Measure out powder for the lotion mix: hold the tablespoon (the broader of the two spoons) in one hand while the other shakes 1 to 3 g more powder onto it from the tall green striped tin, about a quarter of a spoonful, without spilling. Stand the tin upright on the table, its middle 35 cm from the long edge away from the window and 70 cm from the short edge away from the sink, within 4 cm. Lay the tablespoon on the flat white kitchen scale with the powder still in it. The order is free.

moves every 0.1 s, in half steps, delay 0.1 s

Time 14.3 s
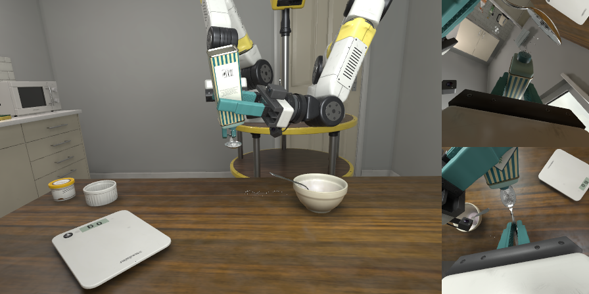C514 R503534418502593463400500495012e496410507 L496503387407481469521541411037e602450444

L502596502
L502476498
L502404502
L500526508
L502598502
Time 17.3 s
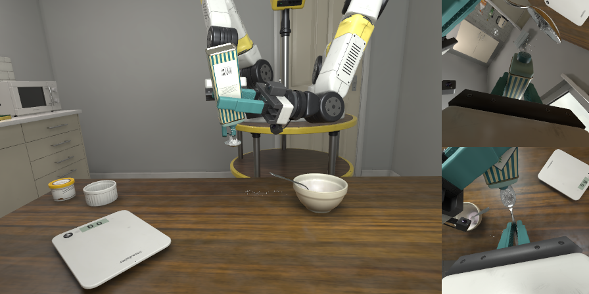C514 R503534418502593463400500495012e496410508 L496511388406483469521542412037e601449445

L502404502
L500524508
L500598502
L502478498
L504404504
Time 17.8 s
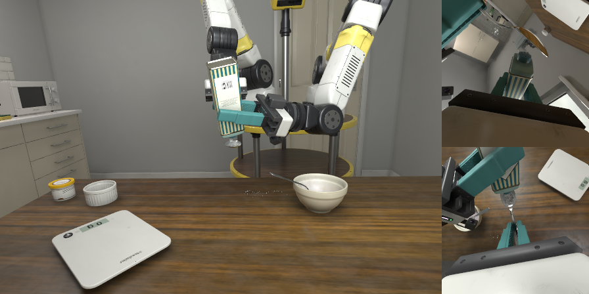C514 R503534418502593463400500495012e496410507 L496512387407482469521542412037e600454443

L502524508
L500598502
L502478498
L504404502
L502524508
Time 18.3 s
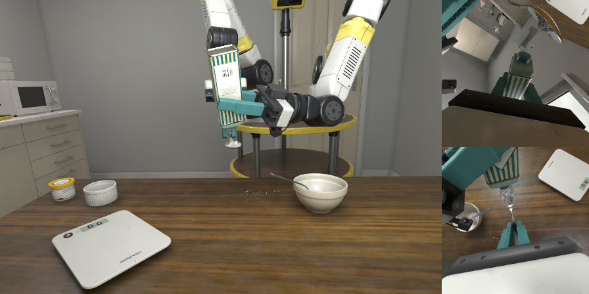C514 R503534418502593463400500495012e496410507 L496502387407482469521541412037e601450444

L500598504
L502478498
L502404502
L502526508
L502610504
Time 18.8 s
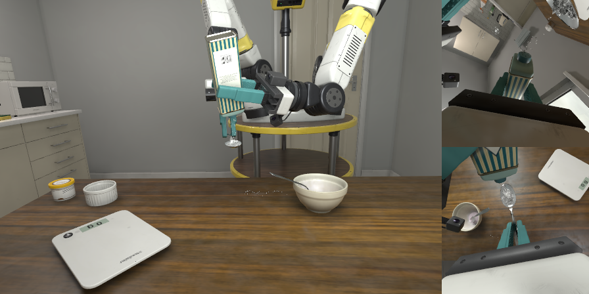C514 R503534418502593463400500495012e496410507 L496501388406482469521541411037e602445447

L502516500
L500432496508502498500
L500474488530506496500
L500542474552506499500
L500558462570504501500
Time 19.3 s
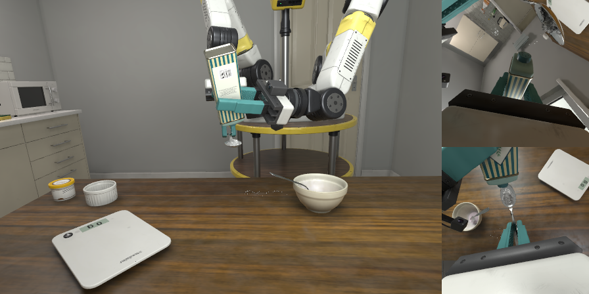C514 R503534418502593463400500495012e496410508 L496508385406488469519555419037e602448445

R502498500 L498550464582502499500
L502546472588500497500
L508544480590494499500
L512538488590488499500
L512528498584486499500
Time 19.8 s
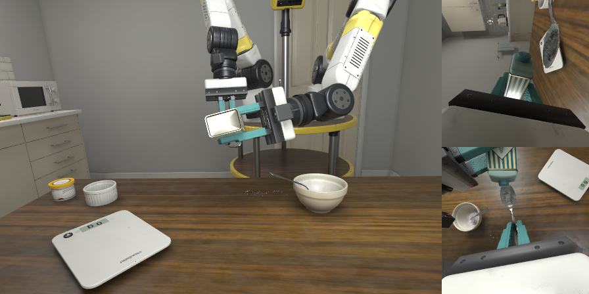C514 R503534418502593463400500495012e496410507 L496523377406514469520597485037e604451443

L514516506572484497500
L514508510554486497500
L508500508528492500500
hold
hold
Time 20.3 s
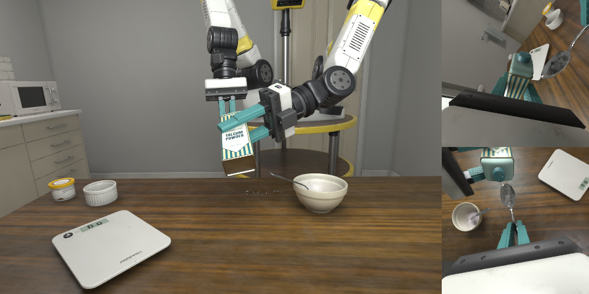C514 R503534418502593463400500495012e496410507 L499527378410531470520591536037e605446446

R486504490 L506498500504498504500
R470510478 L512500498510494506500
R460514470500498500500 L520504496516488508500
R454514465 L526506494520484512500
R450516463 L530506492522482514500
